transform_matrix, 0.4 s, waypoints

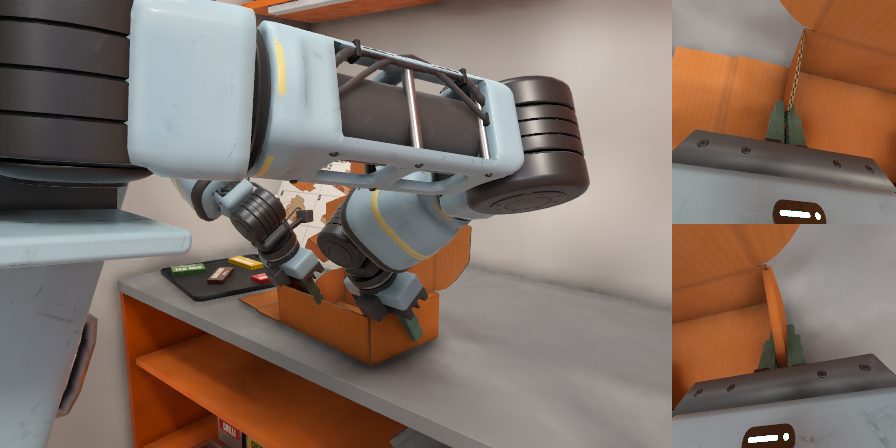R 568 -73 38, 58 -4 -81, -4 -100 2, 9. L 573 151 29, 56 -4 -82, -6 -100 1, 3. Base. Camera -49 -559 361, 67 71 -20, 73 -69 -1
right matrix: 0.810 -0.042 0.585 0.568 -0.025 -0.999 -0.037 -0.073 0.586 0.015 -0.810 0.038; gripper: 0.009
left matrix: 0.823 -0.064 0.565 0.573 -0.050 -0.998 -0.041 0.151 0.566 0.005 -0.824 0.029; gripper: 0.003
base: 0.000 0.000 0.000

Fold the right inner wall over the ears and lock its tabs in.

right matrix: 0.810 0.067 0.583 0.584 0.063 -0.998 0.027 -0.071 0.583 0.015 -0.812 0.033; gripper: 0.001
left matrix: 0.822 0.035 0.569 0.567 0.027 -0.999 0.023 0.153 0.569 -0.004 -0.822 0.023; gripper: 0.022
